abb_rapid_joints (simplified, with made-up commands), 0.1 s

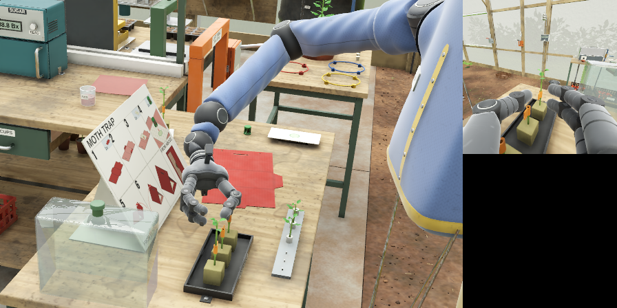R joints 62 53 -93 113 -17 35 139, 566 18 132, -23 96 -17, 97 23 0, 28, tips 0 -26 177, 15 24 178, -15 24 178. Torso joints 783. Base. Camera 507 1308 879, 2 -91 -42, -100 -5 7
MoveAbsJ [62.0,52.8,-93.2,113.2,-16.7,34.5,139.2], v10, fine, tool0;
g_MoveTo 27.8;
Set_thumb [0.0,-25.9,176.6];
Set_index [15.2,24.4,177.8];
Set_middle [-15.2,24.4,177.9];
Set_torso [783.5];
Set_base [0.0,0.0,0.0];

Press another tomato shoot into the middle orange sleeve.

MoveAbsJ [65.4,54.9,-96.1,112.1,-22.0,43.7,134.3], v300, fine, tool0;
g_MoveTo 24.3;
Set_thumb [0.0,-22.9,175.6];
Set_index [15.2,22.4,177.8];
Set_middle [-15.2,22.4,177.8];
